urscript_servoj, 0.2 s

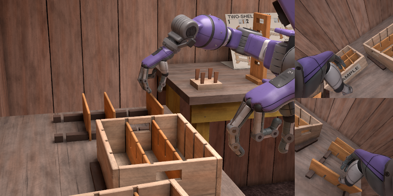R joints 136 93 -84 122 82 -70 27, 463 -375 121, 0 0 -100, 100 6 0, 21, tips 15 29 124, 23 65 125, 6 65 125, -10 40 66. L joints 145 95 -71 124 92 -86 32, 416 367 222, 6 -5 -100, -100 -2 -6, 64, tips 15 -7 125, 24 -85 126, 7 -86 125, -10 -40 66. Torso joints 271. Base. Camera 707 1003 506, -15 -95 -29, -99 16 0
servoj([2.3755, 1.6317, -1.4709, 2.1245, 1.4251, -1.2297, 0.4678]) # right
rq_move(200) # right
set_thumb([0.015, 0.029, 0.124]) # right
set_index([0.023, 0.065, 0.125]) # right
set_middle([0.006, 0.065, 0.125]) # right
set_ring([-0.010, 0.040, 0.066]) # right
servoj([2.5280, 1.6589, -1.2326, 2.1671, 1.6037, -1.5092, 0.5571]) # left
rq_move(86) # left
set_thumb([0.015, -0.007, 0.125]) # left
set_index([0.024, -0.085, 0.126]) # left
set_middle([0.007, -0.086, 0.125]) # left
set_ring([-0.010, -0.040, 0.066]) # left
set_torso([0.271])
set_base([0.000, 0.000, 0.0000])

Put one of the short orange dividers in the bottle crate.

servoj([2.3354, 1.6484, -1.4988, 2.1358, 1.4016, -1.1628, 0.4668]) # right
rq_move(206) # right
set_thumb([0.015, 0.031, 0.124]) # right
set_index([0.023, 0.064, 0.125]) # right
set_middle([0.006, 0.062, 0.125]) # right
set_ring([-0.010, 0.040, 0.065]) # right
rq_move(87) # left
set_index([0.024, -0.086, 0.125]) # left
set_base([0.000, 0.000, 0.0001])
